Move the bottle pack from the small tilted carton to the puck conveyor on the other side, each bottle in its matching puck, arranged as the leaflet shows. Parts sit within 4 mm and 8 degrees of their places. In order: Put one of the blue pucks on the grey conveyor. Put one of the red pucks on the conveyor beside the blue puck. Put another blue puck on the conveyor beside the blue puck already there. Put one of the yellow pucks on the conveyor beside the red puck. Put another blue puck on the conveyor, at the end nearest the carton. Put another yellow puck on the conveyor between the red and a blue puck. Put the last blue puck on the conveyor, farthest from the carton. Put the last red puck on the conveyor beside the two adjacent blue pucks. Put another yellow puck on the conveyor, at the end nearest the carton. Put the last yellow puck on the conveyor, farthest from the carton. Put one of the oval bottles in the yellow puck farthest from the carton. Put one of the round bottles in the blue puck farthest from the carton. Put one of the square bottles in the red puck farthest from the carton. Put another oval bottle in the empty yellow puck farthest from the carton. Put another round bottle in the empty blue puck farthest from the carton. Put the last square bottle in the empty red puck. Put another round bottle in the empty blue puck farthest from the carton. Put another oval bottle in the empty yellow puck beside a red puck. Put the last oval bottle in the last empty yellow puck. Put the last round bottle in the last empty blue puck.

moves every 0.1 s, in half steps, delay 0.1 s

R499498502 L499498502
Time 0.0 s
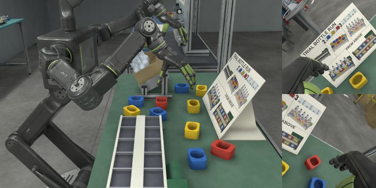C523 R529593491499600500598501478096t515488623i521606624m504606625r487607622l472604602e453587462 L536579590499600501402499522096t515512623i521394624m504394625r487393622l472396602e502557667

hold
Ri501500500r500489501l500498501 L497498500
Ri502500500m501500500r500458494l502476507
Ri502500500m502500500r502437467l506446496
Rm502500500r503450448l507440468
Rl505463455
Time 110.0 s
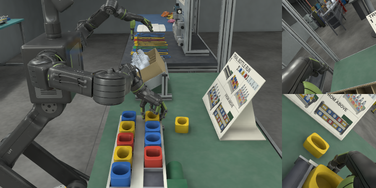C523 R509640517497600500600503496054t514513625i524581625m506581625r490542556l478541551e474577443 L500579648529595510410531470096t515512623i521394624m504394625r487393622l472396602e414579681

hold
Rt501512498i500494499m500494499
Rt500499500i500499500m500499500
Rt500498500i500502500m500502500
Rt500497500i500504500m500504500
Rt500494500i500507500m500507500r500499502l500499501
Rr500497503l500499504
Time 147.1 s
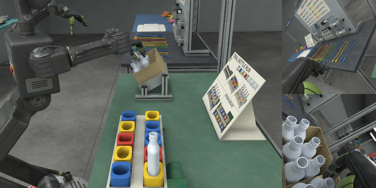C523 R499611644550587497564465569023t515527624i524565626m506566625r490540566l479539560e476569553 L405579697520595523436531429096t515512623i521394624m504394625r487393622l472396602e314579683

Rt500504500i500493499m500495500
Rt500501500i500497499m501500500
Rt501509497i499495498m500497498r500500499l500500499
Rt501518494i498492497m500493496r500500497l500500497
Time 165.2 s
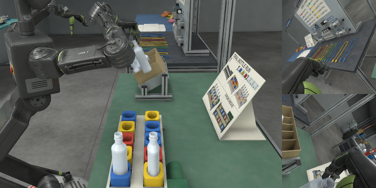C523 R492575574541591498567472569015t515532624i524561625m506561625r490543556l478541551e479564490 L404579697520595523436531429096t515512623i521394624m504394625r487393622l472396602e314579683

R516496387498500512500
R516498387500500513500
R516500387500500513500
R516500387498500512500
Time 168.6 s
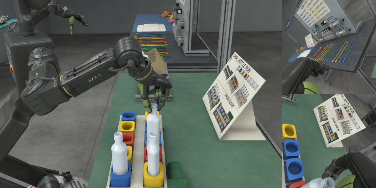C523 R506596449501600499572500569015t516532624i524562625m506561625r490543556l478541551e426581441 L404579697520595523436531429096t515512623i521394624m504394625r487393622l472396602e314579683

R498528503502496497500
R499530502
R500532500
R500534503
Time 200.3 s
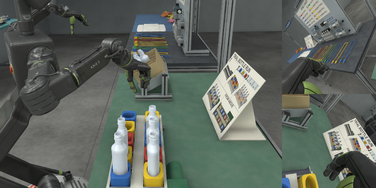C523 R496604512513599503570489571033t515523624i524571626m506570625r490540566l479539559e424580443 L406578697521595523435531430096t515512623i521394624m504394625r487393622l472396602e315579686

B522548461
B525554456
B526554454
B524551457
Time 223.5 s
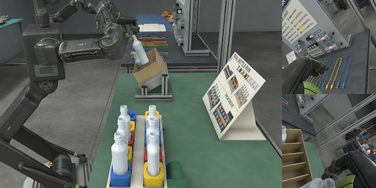C523 R491578619538592498568474569015t515531624i524560626m507561625r490543556l478542551e470569537 L441579734526595517420531448096t515512623i521394624m504394625r487393622l472396602e349579744

R516496393501500511500
R515498392501500511500e445516405
R515500392500500510500
R516500393500500510500
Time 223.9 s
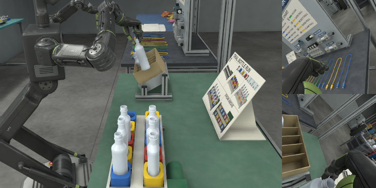C523 R494578596531595498570479568015t515531624i524560626m507561625r490543556l478542551e460573516 L441579734526595517420530448096t515512623i521394624m504394625r487393622l472396602e349579744

R518502394500500513500
R518504394500500513500
R516506393500500510500
R516506393500500510500
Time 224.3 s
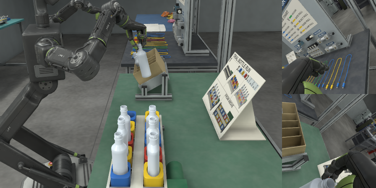C523 R497579572523597499571484569015t515531624i524560626m507561625r490543556l478542551e446577500 L441579734526595517420531448096t515512623i521394624m504394625r487393622l472396602e349579744

R516508393498500512500
R517510396498500512500
R517512396500502510500
R517512396500502510500
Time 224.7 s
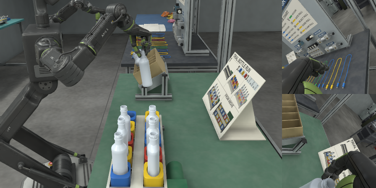C523 R500581549515599499572490569015t515531624i524560626m507561625r490543556l478542551e434578491 L440579734526595517420531448096t515512623i521394624m504394625r487393622l472396602e349579744

R518514394500500510500
R517516396500500510500
R517518396500500510500
R517518396501500508500
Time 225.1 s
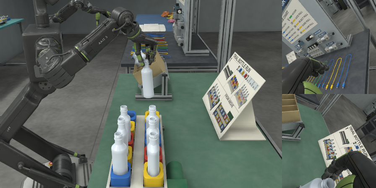C523 R503584526508600499573495568015t515531624i524560626m507561625r490543556l478542551e426578488 L440579734526595517420531448096t515512623i521394624m504394625r487393622l472396602e349579744

R515520397499500507500e497496500
R514520399499500507500e508496503
R515526407498500506500e513500506
R513532419498500506500e515502507
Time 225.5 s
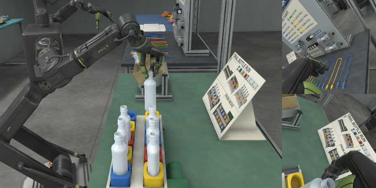C523 R506589504502600501573498569015t515531624i524560626m507561625r490543556l478542551e426578487 L441579734526595517420531448096t515512623i521394624m504394625r487393622l472396602e349578744

R508534448e508502503
R504530475e496502499
R501516493e494500498
hold
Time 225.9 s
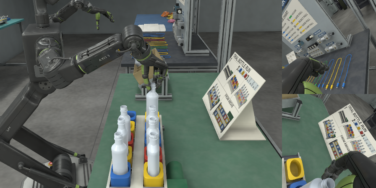C523 R507596493499600500573500569015t515531624i524560626m507561625r490543556l478542551e427579488 L441579733526595517420531448096t515512623i521394624m504394625r487393622l472396602e349579744

hold
hold
hold
Rt504524491i497487495
R499498504
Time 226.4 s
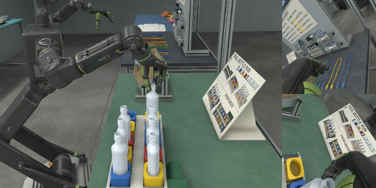C523 R507596494500600500573500569015t515531624i524560626m507561625r490543556l478542551e427579488 L441579734526595517420531448096t515512623i521394624m504394625r487393622l472396602e349578744

hold
hold
R500498503
hold
hold
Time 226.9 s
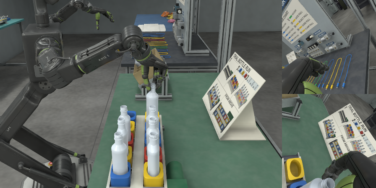C523 R507596494500600500573500569015t515531624i524560626m507561625r490543556l478542551e427579488 L441579734526595517420531448096t515512623i521394624m504394625r487393622l472396602e349578744

R499512504501502498500
R498524506501504498500
R498530503501502498500
R499530502
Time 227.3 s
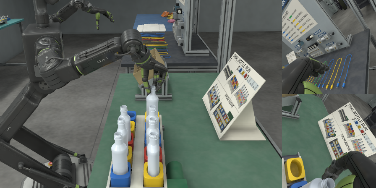C523 R507600495500600500574500567015t515531624i524560626m507561625r490543556l478542551e424579487 L441579734526595517420531448096t515512623i521394624m504394625r487393622l472396602e349578744

R499532502
R499532502
R499528502
R500520500
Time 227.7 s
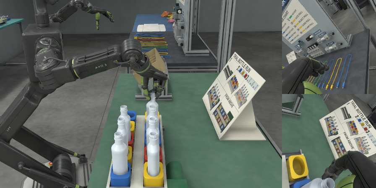C523 R507607495501600500574499568015t515531624i524560626m507561625r490543556l478542551e421579486 L441579734526595517420531448096t515512623i521394624m504394625r487393622l472396602e349578744

R500510500
R499504502
hold
hold
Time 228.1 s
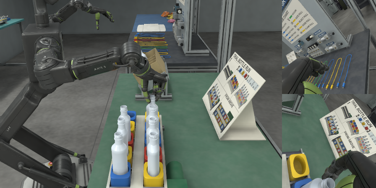C523 R507609495501600500574499567015t515531624i524560626m507561625r490543556l478542551e420579485 L440579734526595517420531448096t515512623i521394624m504394625r487393622l472396602e349578744

Rt502518495i498490497m499492497
Rt501506499i499496499m500497499
Rt500499500i500501500m500501500
Rt500497500i500503500m500503500
Rt500496500i500505500m500505500
Rt500493500i500510500m500509500r500498504l500498504
Rt500495500i500508500m500507500r500499503l500499503
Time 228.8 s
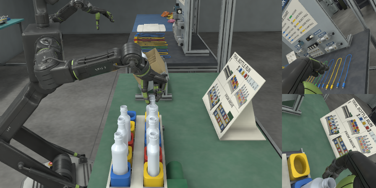C523 R507609495501600500574499567024t515527625i524565626m507565625r490543556l478542551e420579485 L441579734526595517420531448096t515512623i521394624m504394625r487393622l472396602e349578744

Ri500504500m500504500r500498507l501498505
Rt500500499r500499504l500500503
Rt500501500r500500504l500500503
R500496500r500500502l500500502
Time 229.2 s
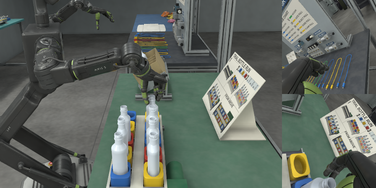C523 R507609495501600500574499567033t515523624i524571626m507571625r490541563l478540556e420579485 L440579734526595517420531448096t515512623i521394624m504394625r487393622l472396602e349578744

R500482500r500500502
R501466506r500500502l501500501
R498456522r500500502l501500501
R495456545500500497500r500499501
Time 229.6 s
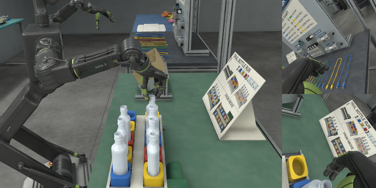C523 R507605496501600501574499568032t515524625i524571626m507571625r490541565l479540558e421579486 L441579733526595517420531448096t515512623i521394624m504394625r487393622l472396602e349578744

R492470575499498494500l500499501
R487486600499496494500
R486496611499496494500
R487498612498496493500
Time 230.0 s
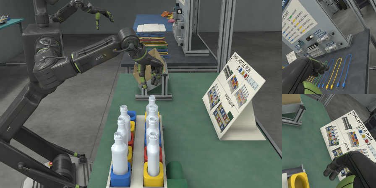C523 R506600513505600500573497569032t515524625i524571626m507571625r490540566l479539559e420578485 L440579734526595517420531448096t515512623i521394624m504394625r487393622l472396602e349578744

R489500614499496492500
R489500614499496492500
R487500612499494492500
R487498610499494492500
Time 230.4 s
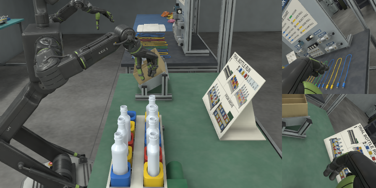C523 R503600538510599498570494571032t515524625i524571626m507571625r490540566l478539559e422579486 L440579734526595517420531448096t515512623i521394624m504394625r487393622l472396602e349578744

R489498611500496490500e545508518
R487498612500496490500e553506524
R486498611499494492500
R487500610499494492500
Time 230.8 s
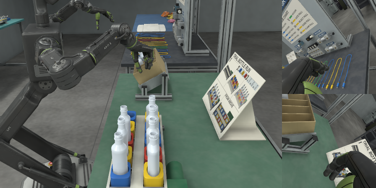C523 R501600562517598497567490573032t515524625i524571626m507571625r490540566l478539559e432581490 L440579734526595517420531448096t515512623i521394624m504394625r487393622l472396602e349578744

R487500610499494489500
R486500611499494489500
R486498611499494489500
R487498610499494489500e573502576
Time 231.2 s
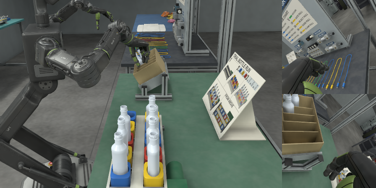C523 R499600586525597497563486577032t515524625i524571626m507571625r490540566l478539559e447584501 L441579734526595517420531448096t515512623i521394624m504394625r487393622l472396602e349578744

R487500610497494490500e569494583
R487500610497494490500
R487498610500496490500
R485498608500496490500
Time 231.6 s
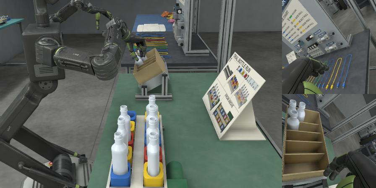C523 R497600611532595496559484579032t515524625i524571626m507571625r490540566l478539559e463584519 L441579734526595517420531448096t515512623i521394624m504394625r487393622l472396602e349578744

R487498607499494489500
R487500607499494489500
R485500608499496492500
R485498608499496492500e517486608
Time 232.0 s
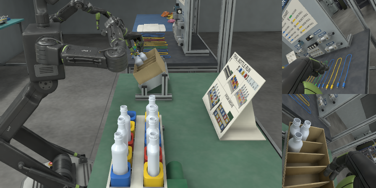C523 R495600635539592496554481582032t515524625i524571626m507571625r490540566l478539559e472583542 L441579734525595517420531448096t515512623i521394624m504394625r487393622l472396602e349578744

R487498607500494490500e508484603
R487498607500494490500e500488602
R487500607499496492500e493490605
R487498607499496492500e486492601
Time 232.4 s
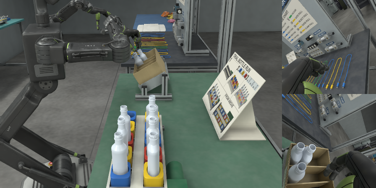C523 R492600660545589496550479584032t515524625i524571626m507571625r490540566l478539559e474581566 L441579734525595517420530448096t515512623i521394624m504394625r487393622l472396602e349578744

R490502602501496493500e479488593
R495508590501496496500e477468577
R503516561501498496500e482466552
R508518532e489476527
